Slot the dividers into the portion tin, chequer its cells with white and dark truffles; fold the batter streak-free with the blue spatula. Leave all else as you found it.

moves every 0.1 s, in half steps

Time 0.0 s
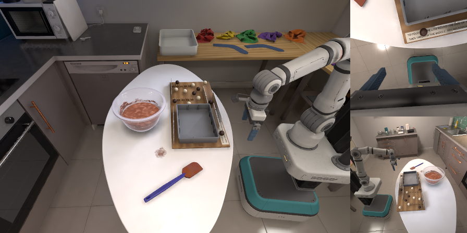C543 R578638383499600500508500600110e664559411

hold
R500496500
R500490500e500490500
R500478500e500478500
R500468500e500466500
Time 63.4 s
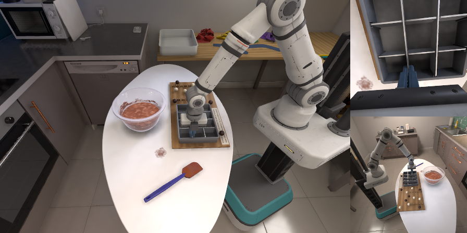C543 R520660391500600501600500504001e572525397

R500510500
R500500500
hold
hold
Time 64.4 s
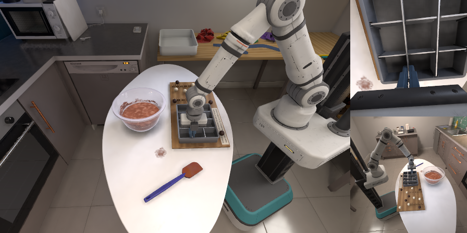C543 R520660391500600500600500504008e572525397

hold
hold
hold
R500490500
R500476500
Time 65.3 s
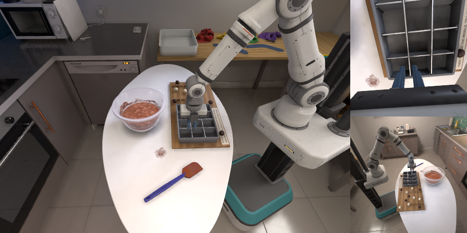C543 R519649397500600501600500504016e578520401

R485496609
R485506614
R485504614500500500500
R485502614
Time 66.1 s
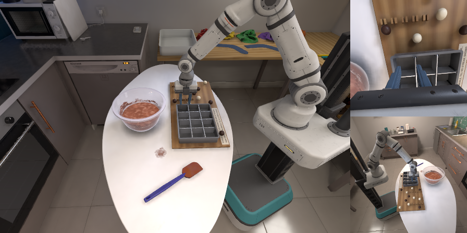C543 R513650443500600500600500504035e575525425

R485502614
R485504614
R485504614
R483504613
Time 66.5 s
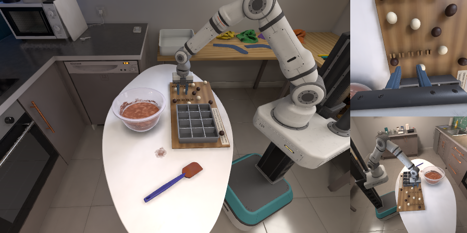C543 R509650467501600500600500504035e572531437

R483502613
R485504614
R485504614
R485504614
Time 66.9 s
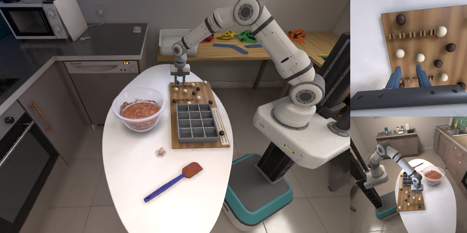C543 R506651490501600500600499504035e570540449

R484502611
R485504607499500502500
R488504591
R491502564
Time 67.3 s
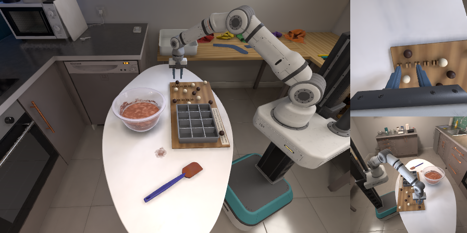C543 R503652512500600499600500504035e568552461

R495500535
hold
hold
R500500500
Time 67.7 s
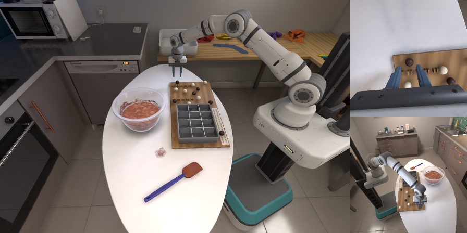C543 R503652516500600499600500504035e568555463

hold
R500506500
R501520498
R503538497503500499500
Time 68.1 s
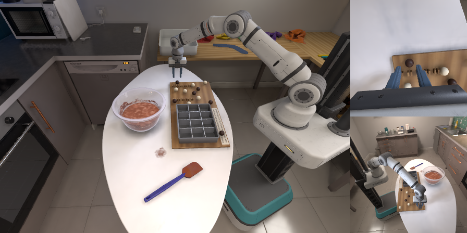C543 R503654516500600500600500504035e568556463

R503554497
R503552497
R501538498
R500518500
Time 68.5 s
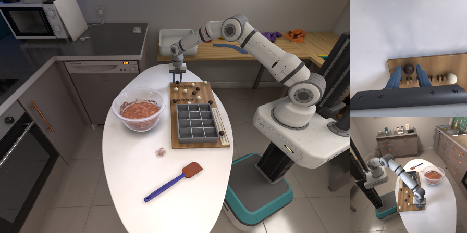C543 R503663516500600501600500504035e566560464

R500506500
hold
R500500500500500500497
R500500500500500500496
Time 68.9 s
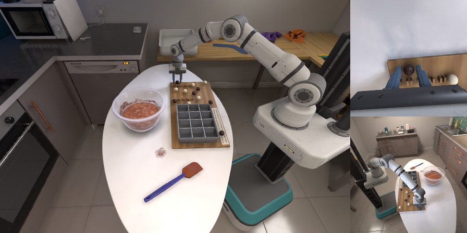C543 R503664516500600501600500504033e566561464

hold
R500500500500500500497
hold
R500500500500500500497
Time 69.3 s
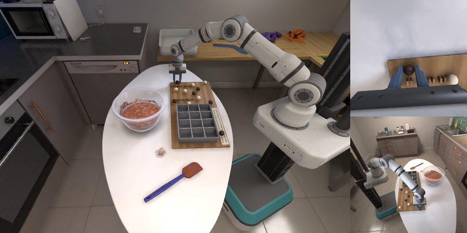C543 R503664516500600501600500504026e566561464

hold
hold
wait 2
R500482500
R501466498
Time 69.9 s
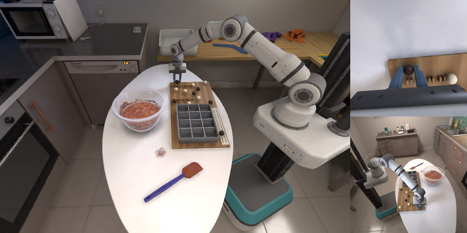C543 R503662516500600501600500504026e566560464

R501468498
R501486498
hold
R500500500
hold
R500496500
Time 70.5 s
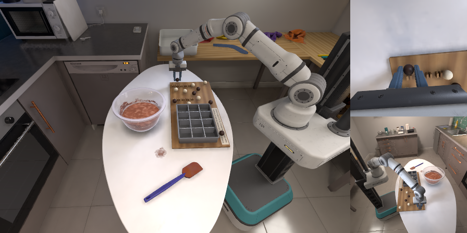C543 R503659516500600501600500504026e567558463

R500482500
R501464494
R503448473
R505446445
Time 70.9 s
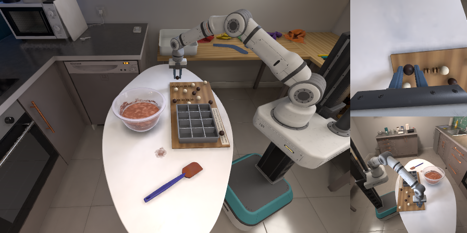C543 R503653514500600501600500504026e568553461

R507466416
R509490397
R510504388
R511504387
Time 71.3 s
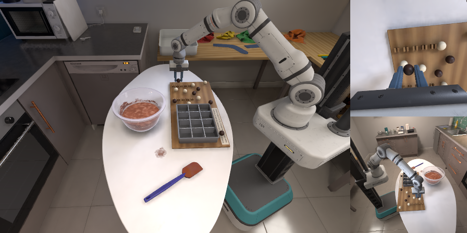C543 R505649494500600501600500505026e570541450

R513504387
R512504389
R510504388
R510504388
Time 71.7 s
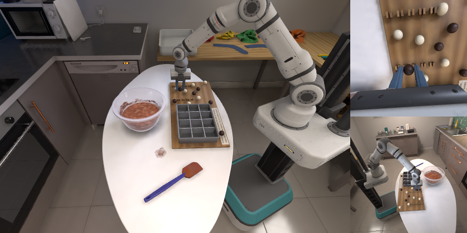C543 R507650471500600501600500504026e571533439

R510504388
R511504391
R510504393
R510504404
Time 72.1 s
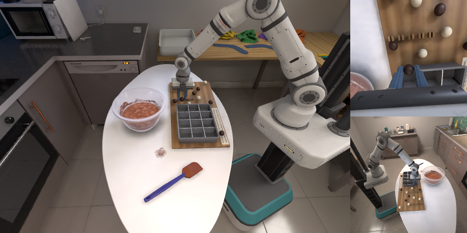C543 R509651448500600501600500504026e572528427

R507504429
R503502458
R502500481
hold
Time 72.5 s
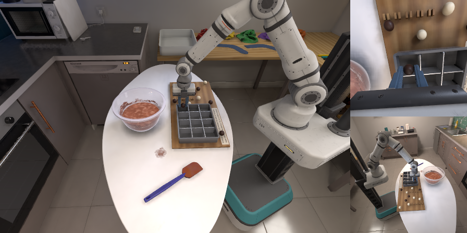C543 R510652438500600501600500504026e572526422

hold
hold
R499512502
R499526502497500501500
R499544502
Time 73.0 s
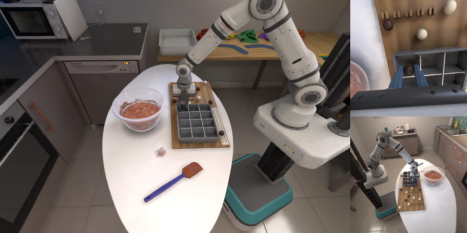C543 R510654438500600500600500505026e571527423

R499550502
R500542500
R500526500
hold
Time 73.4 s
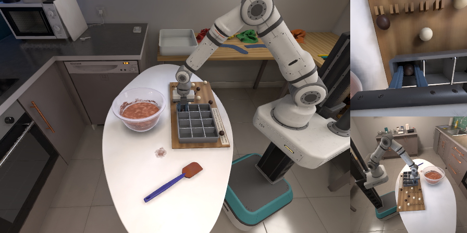C543 R510663438500600499600500504026e567532424

R502502501500500500505
R500500500
hold
hold
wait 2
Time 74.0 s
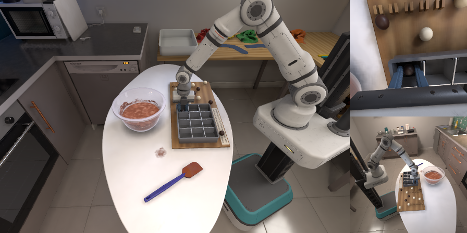C543 R510663438500600499600500504031e566532424

R500498500
R500486500
R501466503
R501438512
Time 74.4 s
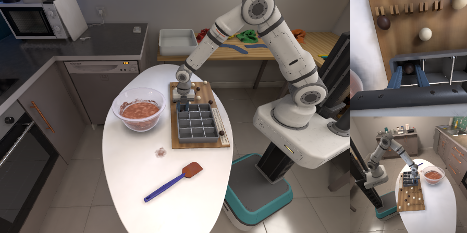C543 R510660438500600499600500504031e568530424

R501422527500500500504
R506444562
R510478592
R510502611
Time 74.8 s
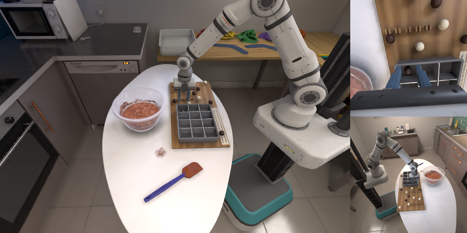C543 R511649449500600499600500504035e574526428

R509508613
R512508612
R512510612
R510508611
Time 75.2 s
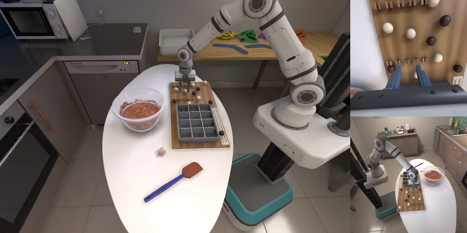C543 R513651473500600499600500504035e574531440

R509508603
R507506578
R505504548
R501500522
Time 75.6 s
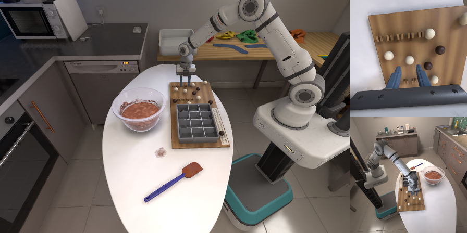C543 R515652489500600499600500504035e574535449

hold
hold
hold
hold
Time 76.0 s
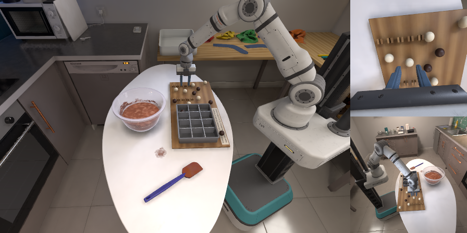C543 R515652490500600499600500504035e575536449

R501514498
R503530497
R503548497
R503556497
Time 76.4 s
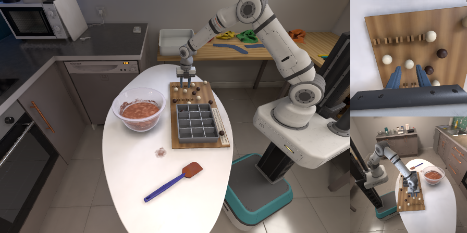C543 R515657490500600499600500504035e573538450

R503548497
R501530498
R500512500
hold
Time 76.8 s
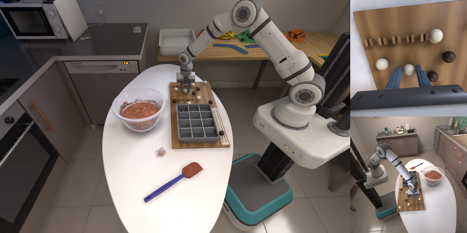C543 R516664490500600499600500504035e570542452

hold
R500498500502500501497
R500498500502500501496
hold
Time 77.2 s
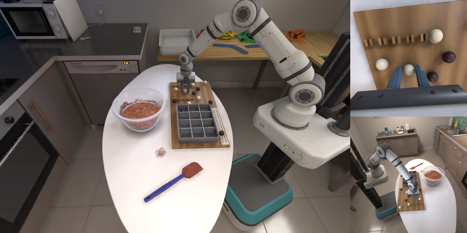C543 R516664490500600500600500504031e571541452

R500500500500500500497
hold
R500500500500500500497
hold
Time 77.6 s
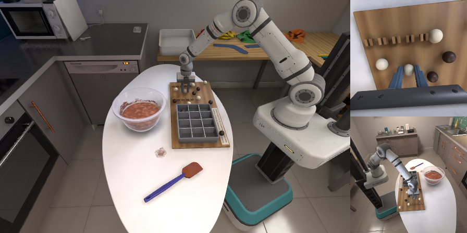C543 R516664490500600500600500505026e571541452

hold
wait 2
R500484500
R501464498
R501434494
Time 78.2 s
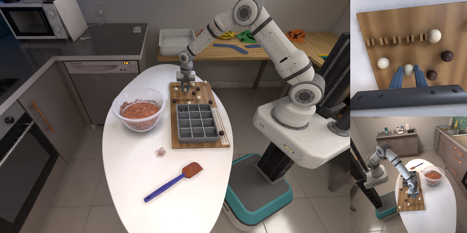C543 R516661490500600500600500504025e572540451

R504418482
R510436448
R517470411
R521496389
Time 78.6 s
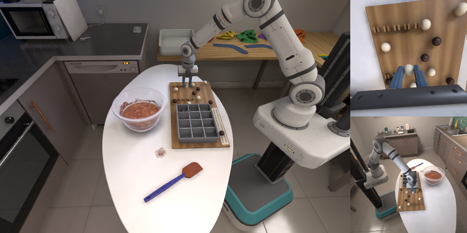C543 R518649480499600500600501505025e577530443

R521504387
R523506388
R521508387
R521508389
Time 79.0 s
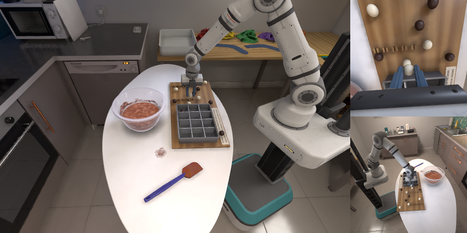C543 R522651456499600501600501504025e579523431

R519506397
R516504424498500499500
R511504450
R503502477
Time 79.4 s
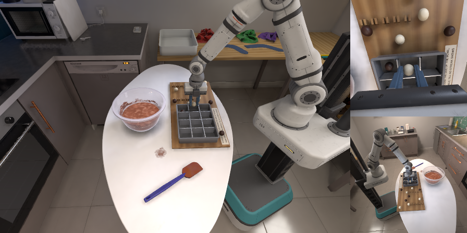C543 R525652440500600500600500504025e580520423

hold
hold
hold
hold
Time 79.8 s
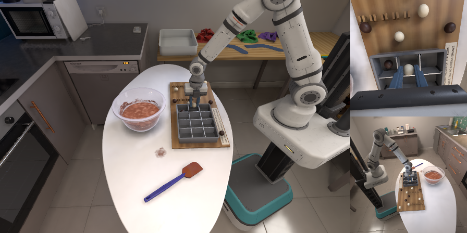C543 R525652439500600500600500505025e580520423

R500512500
R500526500
R502542501
R502548501
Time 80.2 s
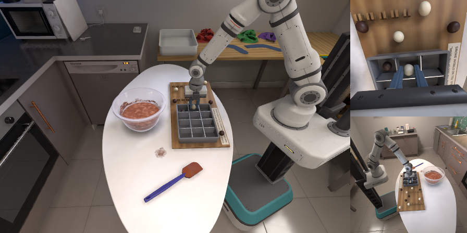C543 R525657439500600500600500505025e577523424

R502540501
R500526500
hold
R500504500500500500506
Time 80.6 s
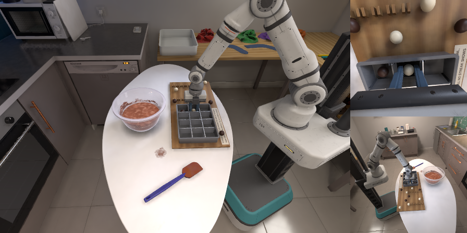C543 R525663439500600500600500505025e573526425

hold
hold
hold
R500496500
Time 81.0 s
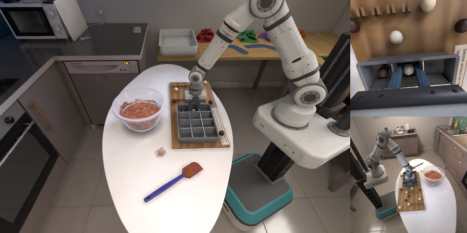C543 R525663439500600500600500505031e573526425

R500486500
R500470500
R500446504
R502428516
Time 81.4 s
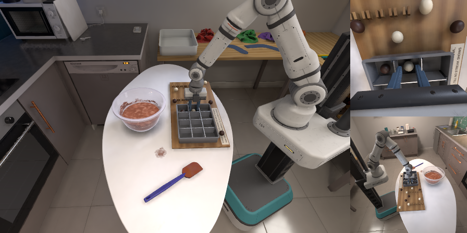C543 R525657439500600500600500505031e577523424

R503442547
R508470580501500498504
R508496600
R509506603
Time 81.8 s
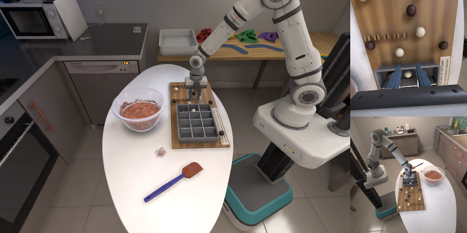C543 R527649453501600500600499505035e582521429

R511508603
R511508603
R510508601
R509508589
